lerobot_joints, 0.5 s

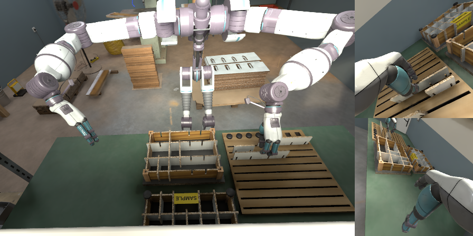R joints 98 86 -82 92 117 -60 -51, 623 -576 187, 0 0 -100, 66 75 0, 119, tips 21 -14 152, 30 130 154, 6 130 155. L joints 116 58 -114 119 40 -57 80, 689 230 102, 5 0 -100, -100 1 -5, 13, tips 21 -41 153, 30 -75 154, 6 -74 154. Torso joints 497. Base. Camera 1139 -123 772, -70 -4 -71, 1 100 -6
{"right_j1.pos": 98.2, "right_j2.pos": 86.0, "right_j3.pos": -82.0, "right_j4.pos": 92.1, "right_j5.pos": 116.8, "right_j6.pos": -59.7, "right_j7.pos": -51.3, "right_grip.pos": 100, "right_thumb_x.pos": 21.3, "right_thumb_y.pos": -13.6, "right_thumb_z.pos": 151.9, "right_index_x.pos": 29.9, "right_index_y.pos": 129.6, "right_index_z.pos": 153.6, "right_middle_x.pos": 5.8, "right_middle_y.pos": 130.3, "right_middle_z.pos": 154.5, "left_j1.pos": 115.7, "left_j2.pos": 58.3, "left_j3.pos": -114.4, "left_j4.pos": 119.1, "left_j5.pos": 40.2, "left_j6.pos": -57.1, "left_j7.pos": 80.1, "left_grip.pos": 11, "left_thumb_x.pos": 21.4, "left_thumb_y.pos": -41.1, "left_thumb_z.pos": 153.5, "left_index_x.pos": 29.8, "left_index_y.pos": -74.7, "left_index_z.pos": 154.3, "left_middle_x.pos": 5.7, "left_middle_y.pos": -74.5, "left_middle_z.pos": 154.5, "t1.pos": 497.0, "forward.pos": 0.0, "left.pos": 0.0, "turn_left.pos": 0.0}

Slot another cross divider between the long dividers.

{"right_j1.pos": 98.2, "right_j2.pos": 86.0, "right_j3.pos": -82.0, "right_j4.pos": 92.1, "right_j5.pos": 116.8, "right_j6.pos": -59.7, "right_j7.pos": -51.3, "right_grip.pos": 100, "right_thumb_x.pos": 21.2, "right_thumb_y.pos": -13.5, "right_thumb_z.pos": 151.9, "right_index_x.pos": 30.0, "right_index_y.pos": 129.5, "right_index_z.pos": 153.6, "right_middle_x.pos": 5.7, "right_middle_y.pos": 130.2, "right_middle_z.pos": 154.5, "left_j1.pos": 115.7, "left_j2.pos": 58.1, "left_j3.pos": -114.3, "left_j4.pos": 118.9, "left_j5.pos": 40.3, "left_j6.pos": -57.1, "left_j7.pos": 80.0, "left_grip.pos": 11, "left_thumb_x.pos": 21.5, "left_thumb_y.pos": -41.2, "left_thumb_z.pos": 153.5, "left_index_x.pos": 29.8, "left_index_y.pos": -74.8, "left_index_z.pos": 155.1, "left_middle_x.pos": 5.8, "left_middle_y.pos": -75.0, "left_middle_z.pos": 155.2, "t1.pos": 497.0, "forward.pos": 0.0, "left.pos": -0.1, "turn_left.pos": 0.0}
